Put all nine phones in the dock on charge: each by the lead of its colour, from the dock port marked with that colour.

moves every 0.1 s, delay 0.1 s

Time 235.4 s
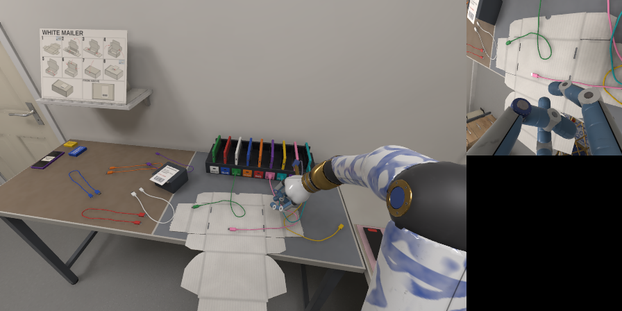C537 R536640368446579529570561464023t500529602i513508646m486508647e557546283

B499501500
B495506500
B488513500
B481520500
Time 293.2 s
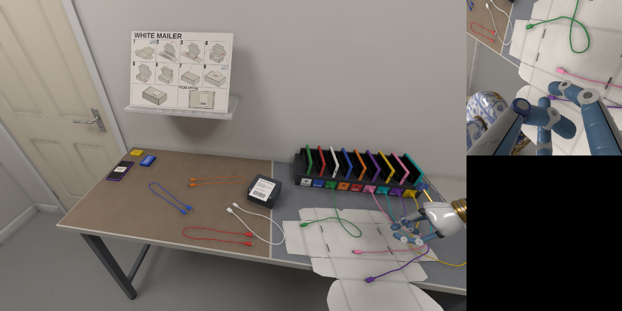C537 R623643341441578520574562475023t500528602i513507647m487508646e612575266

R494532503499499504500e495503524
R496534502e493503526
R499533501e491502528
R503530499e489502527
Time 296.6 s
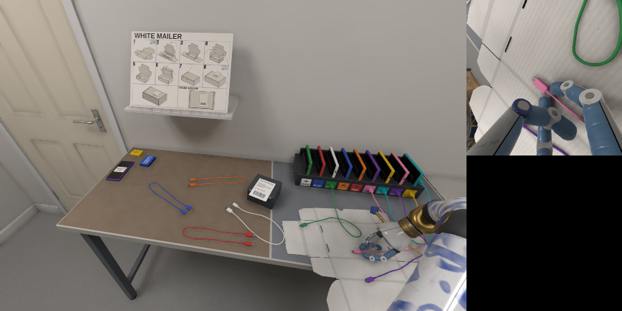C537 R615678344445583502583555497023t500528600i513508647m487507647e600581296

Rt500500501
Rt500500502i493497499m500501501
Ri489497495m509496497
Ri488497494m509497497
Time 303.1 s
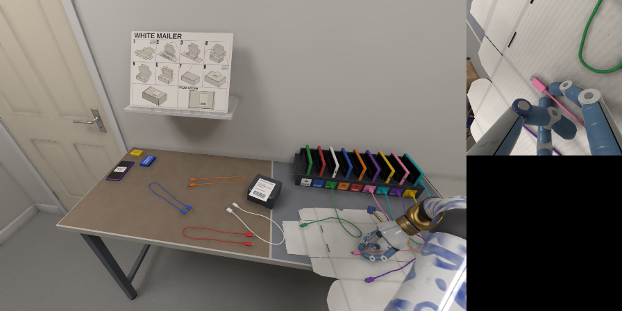C537 R614677344444583496583556506024t500528601i513510647m486509647e600582297

R499504500t500500501i501497500m500498499
Ri502496500m501497499
Ri502495499m501497498
Rt500500501m500499500
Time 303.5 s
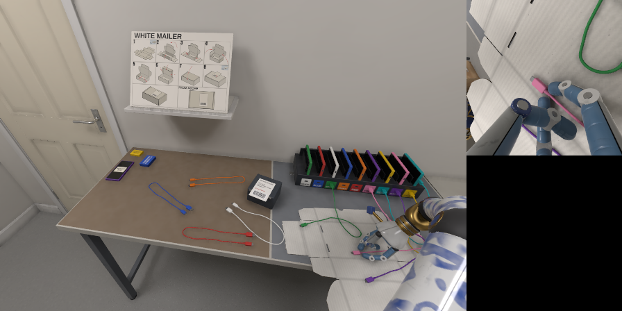C537 R614678344444583496583556506022t500528602i513506646m487506646e600583297

Ri493496498m508497497
Ri489497496m510496496
Rt500500498i489498495m510497495
Rt500499497i490497495
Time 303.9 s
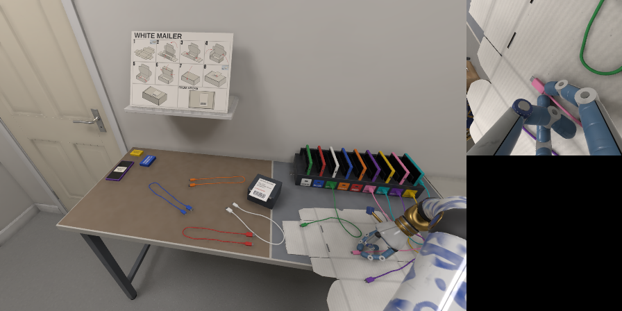C537 R613678344444583496583556506013t500528602i508502644m494503643e600583297

Ri488498494
hold
Rt500500501
Ri491499495m507500497
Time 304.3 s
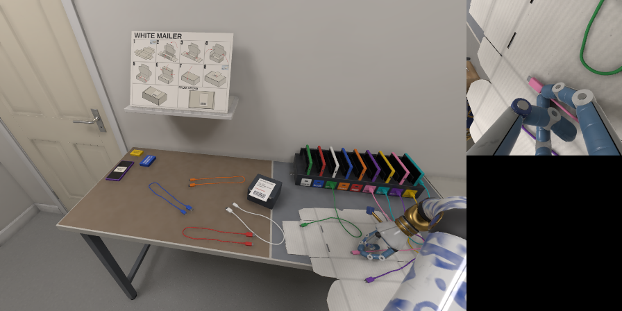C537 R613678344444583496583556506011t500527600i506501643m492502643e600583297

Rt500501502
Rt500501501
hold
hold
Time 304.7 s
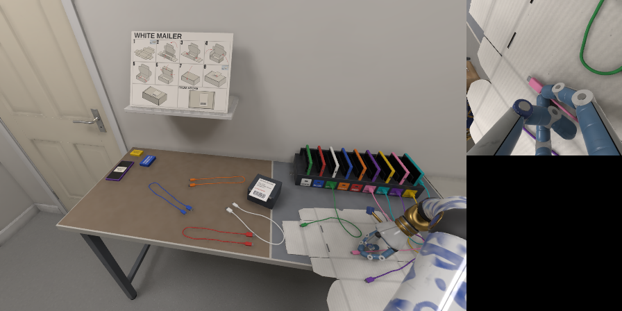C537 R614678344444583496583556506012t500528602i506501643m492502643e600583297

R500497500t500499498
R500494500
R500490500
R500487500
R500488500t500500501
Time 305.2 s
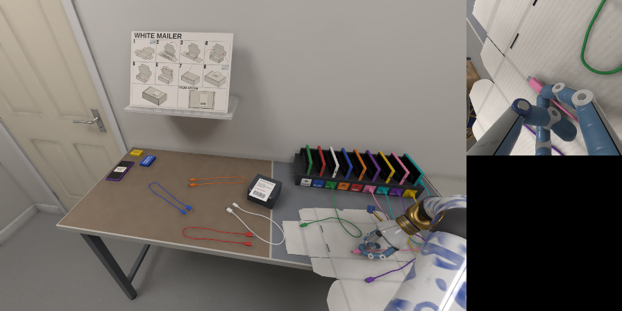C537 R614675344444583496583556506011t500528600i506501643m492502643e599581297

R499492500
R500496500
hold
hold
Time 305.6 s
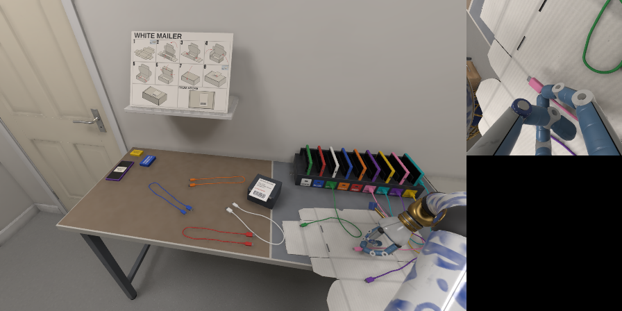C537 R614672344444583496583556506011t500527601i506501643m492502643e599580296

hold
R499496500
R500492500
R500484500
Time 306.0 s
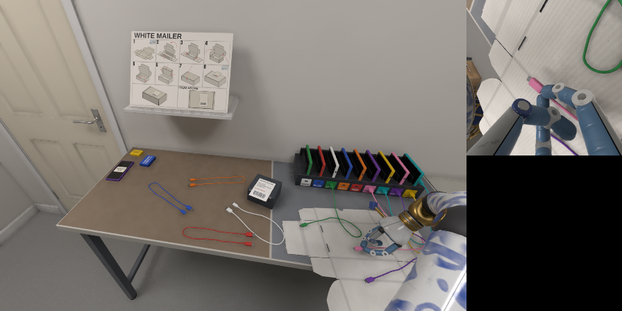C537 R614670344444583496583556506011t500528601i506501643m492502643e599579296

R501479500501501499500
R505477503503503497500
R509480506505506495500
R514485510508509492500
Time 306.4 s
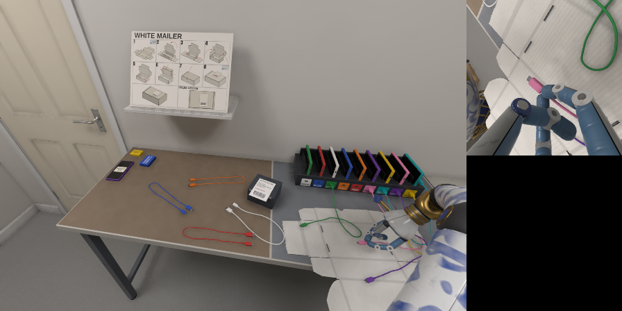C537 R616662346448585502585552504011t500528601i506501643m492502643e596573293

R516490511509511490500
R517492512510512489500
R517493513510512489500
R517494512510512489500
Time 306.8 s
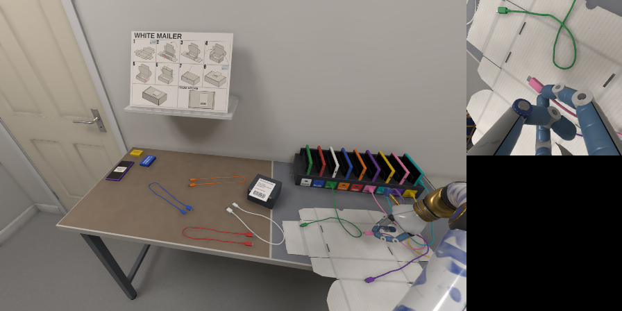C537 R623659352463590522592538496011t500528601i506501643m492502643e593566288

R517496512511512489500
R517497512511512488500
R517497513510512488500
R517497513510512489500
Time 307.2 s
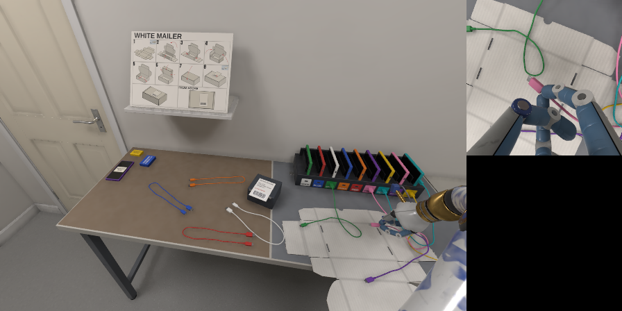C537 R631657358484590541596524484011t500528601i506501643m492502643e589560284

R517497513510512489500
R517497513511513489500
R516497513511512489500
R516498513510512489500
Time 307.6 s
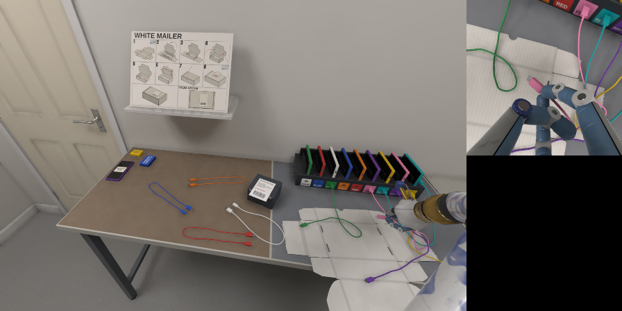C537 R639656364506583555594513470011t500527601i506501643m492502643e588558281

R517498514510512488500
R516498514511512488500
R517498513511512489500
R517499512510512489500e535519476
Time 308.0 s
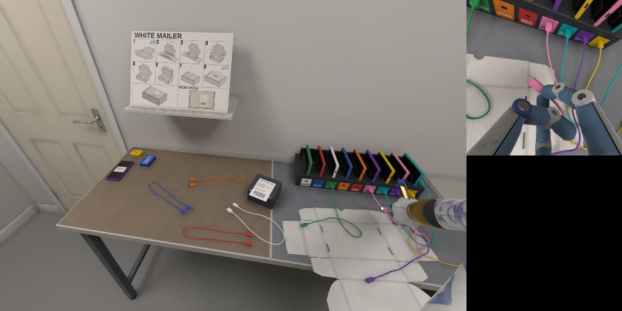C537 R648655371533570564588502452011t500528601i506501643m492502643e594560276

R517498514510512489500e538526478
R517496515511512489500e535530485
R518497514511512489500
R517497515511512488500
